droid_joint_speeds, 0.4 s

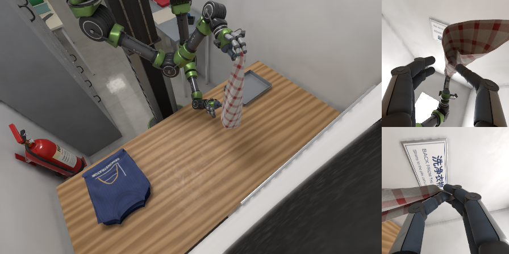R joints -49 46 100 -53 -102 32, 649 106 640, 95 -28 17, -16 5 99, 0, tips 0 0 142, 12 5 148, -12 2 148. L joints -23 -1 69 -136 -69 70, 576 90 247, 72 -30 62, 38 93 1, 39, tips 0 29 145, 12 -27 147, -12 -28 146. Torso joints 707. Base. Camera 1013 -329 1049, -46 25 -85, 58 81 -8

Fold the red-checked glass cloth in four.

[0.00, 0.00, 0.00, 0.00, 0.00, 0.00, 1.00, 0.000, 0.000, 0.000, 0.000, 0.000, 0.000, 0.000, 0.000, 0.000, 0.10, 0.13, -0.11, -0.17, 0.04, 0.26, 0.69, 0.000, 0.000, 0.000, 0.000, 0.000, 0.000, 0.000, 0.000, 0.000, 0.000, 0.000, 0.000, 0.000]
